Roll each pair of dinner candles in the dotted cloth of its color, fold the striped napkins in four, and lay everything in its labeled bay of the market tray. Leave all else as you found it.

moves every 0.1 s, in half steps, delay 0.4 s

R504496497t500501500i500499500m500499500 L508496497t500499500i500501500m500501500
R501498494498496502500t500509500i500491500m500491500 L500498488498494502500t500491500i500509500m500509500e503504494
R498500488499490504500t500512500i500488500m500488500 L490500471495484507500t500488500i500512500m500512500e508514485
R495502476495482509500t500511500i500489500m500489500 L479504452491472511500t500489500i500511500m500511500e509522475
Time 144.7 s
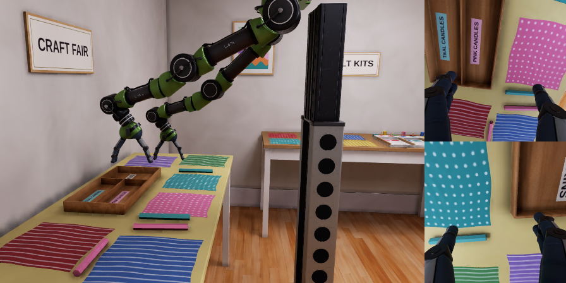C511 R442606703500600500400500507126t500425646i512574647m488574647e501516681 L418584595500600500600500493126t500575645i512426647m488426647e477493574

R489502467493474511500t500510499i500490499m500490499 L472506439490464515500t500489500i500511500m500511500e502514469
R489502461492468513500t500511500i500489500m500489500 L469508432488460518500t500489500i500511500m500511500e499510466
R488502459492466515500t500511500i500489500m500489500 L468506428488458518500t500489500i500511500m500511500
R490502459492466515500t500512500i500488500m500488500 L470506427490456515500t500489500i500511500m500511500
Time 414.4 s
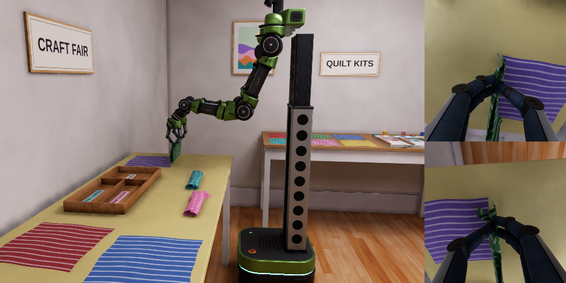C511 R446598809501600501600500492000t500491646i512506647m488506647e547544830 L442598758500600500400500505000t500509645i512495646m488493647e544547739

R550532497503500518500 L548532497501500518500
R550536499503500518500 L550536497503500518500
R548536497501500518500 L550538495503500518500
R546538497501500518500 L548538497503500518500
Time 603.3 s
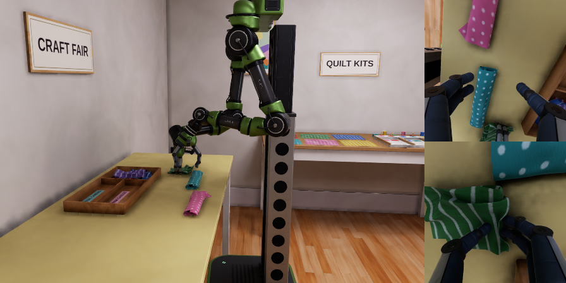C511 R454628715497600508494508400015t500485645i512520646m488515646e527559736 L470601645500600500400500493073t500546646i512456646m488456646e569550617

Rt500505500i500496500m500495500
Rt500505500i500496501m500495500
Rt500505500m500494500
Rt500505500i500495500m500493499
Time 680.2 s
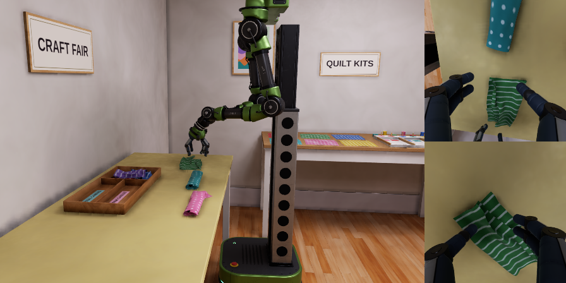C511 R475615788493600500583506445061t500460645i512539647m488538647e572539808 L478604721501599516400502498073t500546646i512455647m488455646e574537681

R486506470498544498500 L484488472
R484506468497544494500
R486510468497542494500
R486510470497542492500
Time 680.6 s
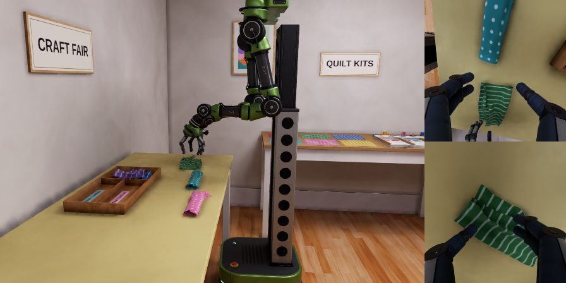C511 R472616783490600501563507423061t500460645i512539647m488538647e564540806 L471600710501599515400502491073t500546646i512455647m488455646e573538687

R486512470497544492500
R486512470497544494500
R486514470497544494500
R488518473497544494500
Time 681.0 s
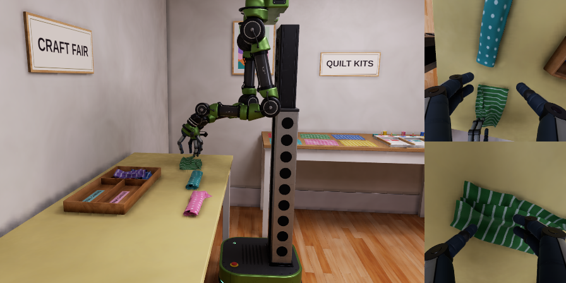C511 R469617778493600501541504409061t500460645i512539647m488538647e554541801 L470599708501599514401503490073t500546646i512455647m488455646e572538688

R491522475497542494500
R491532477497532494500
R491542479499522496500
R494542487
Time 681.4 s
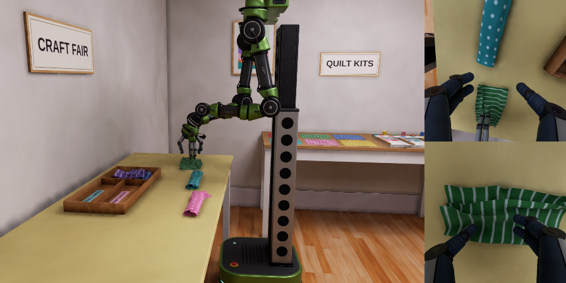C511 R467620773497600501519502402061t500460645i512539647m488538647e546540797 L470599708501599514401502489073t500546646i512455647m488455646e572538688

R499534492
R501520496
R502508498498500500500
hold
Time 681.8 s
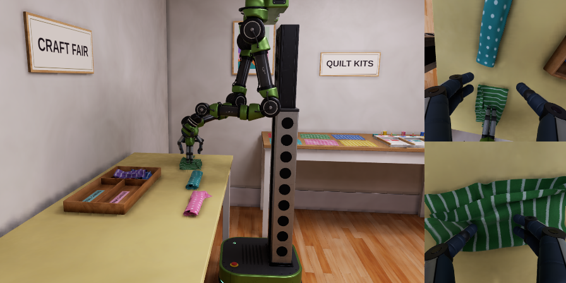C511 R465626769500600501500501400061t500460645i512539647m488538647e536538791 L470599708501599514401502489073t500546646i512455647m488455646e573538688

R502504502m500502500
Ri500502500
hold
Ri500503501m500503501
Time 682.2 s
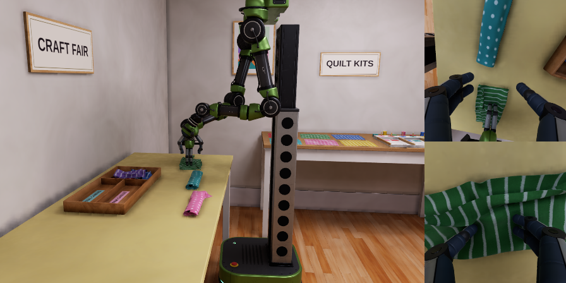C511 R465629768500600500499500400060t500460645i512538646m488537646e533537789 L471599708501599514401502490073t500546646i512455647m488455646e573538688

Rt500505501i500496501m500496501
Rt500505500
Rt500505500i500495500m500495500
Rt500505500i500495500m500495500
Rt500505500i500495500m500495500
Rt500505500i500495500m500495500
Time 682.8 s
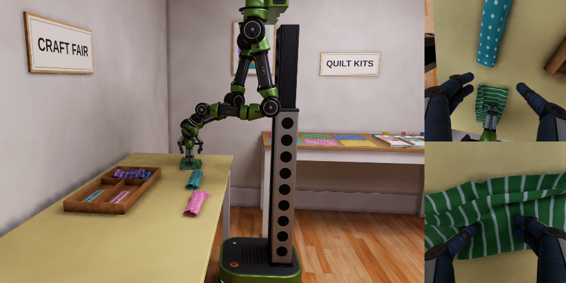C511 R465629768500600500499500400059t500461646i512537647m488537647e533537789 L470599708501599514401502489073t500546646i512455647m488455646e572538688

Rt500505500i500495500m500495500
Rt500505500i500495500m500495500
Rt500505500i500495500m500495500
Rt500505500i500495500m500495500
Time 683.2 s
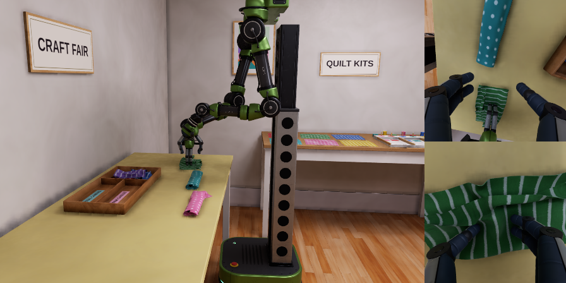C511 R465629768500600500499500400050t500466645i512533647m488533647e533537789 L470599708501599514401502489073t500546646i512455647m488455646e572538688

Rt500505500i500495500m500495500
Rt500505500i500495500m500495500
Rt500505500i500495500m500495500
Rt500505500i500495500m500495500
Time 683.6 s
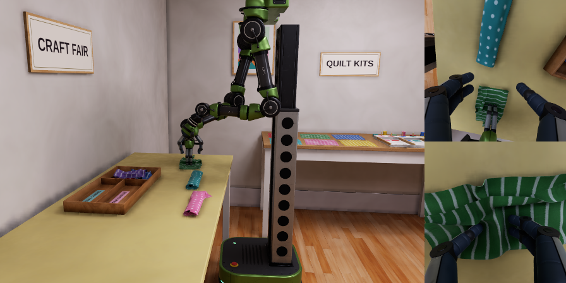C511 R465629768500600500499500400042t500470645i512529647m488529647e533537789 L470599708501599514401502489073t500546646i512455647m488455646e572538688

Rt500505500i500495500m500495500
Rt500505500i500495500m500495500
Rt500505500i500495500m500495500
Rt500504500i500495500m500495500
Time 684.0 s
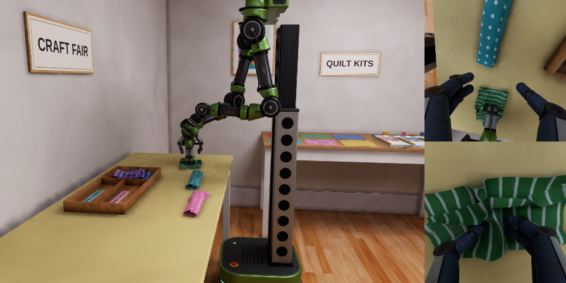C511 R465629768500600500499500400032t500475645i512525646m488524646e533537789 L470599708501599514401502490073t500546646i512455647m488455646e572538688

Rt500504500i500495500m500496500
Rt500504500i500495500m500496500
Rt500504500i500496500m500496500
Rt500504500i500496500m500496500
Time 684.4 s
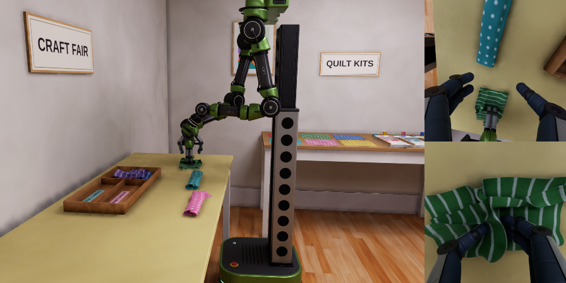C511 R465629768500600500499500400022t500480645i512520646m488519646e533537789 L470599708501599514401502490073t500546646i512455647m488455646e572538688

Rt500504500i500496500m500496500
Rt500504500i500496500m500496500
Rt500504500i500495500m500496500
Rt500504500m500496500
